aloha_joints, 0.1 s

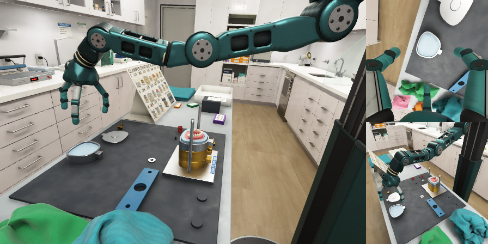R joints -20 69 32 -16 -57 -155, 736 214 1062, 12 4 -99, -99 1 -12, 124, tips 0 -70 153, 61 35 153, -61 35 152. Torso joints 720. Base. Camera 253 690 1287, 27 -89 -38, -95 -31 5
[-0.351, 1.205, 0.567, -0.273, -0.998, -2.710, 0.84, 0.000, -0.070, 0.153, 0.061, 0.035, 0.153, -0.061, 0.035, 0.152, 0.720, 0.000, 0.000, 0.000]

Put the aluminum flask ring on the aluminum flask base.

[-0.351, 1.204, 0.577, -0.271, -1.007, -2.712, 0.84, 0.000, -0.071, 0.152, 0.061, 0.035, 0.153, -0.061, 0.036, 0.152, 0.702, 0.000, 0.000, 0.000]
